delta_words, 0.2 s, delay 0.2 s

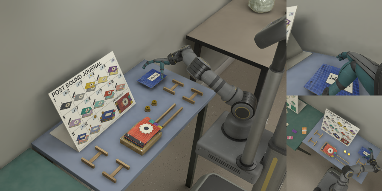R 92 1206 1620, -48 70 -53, -78 -8 62, 81, tips 13 -24 95, 18 101 97, 3 102 98. Base. Camera 1264, 2 64 76, 100 -4 0

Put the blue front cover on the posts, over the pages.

R left 3 down 16 away 1 tipaway 0t500501501i500501500m500500499 B500500500
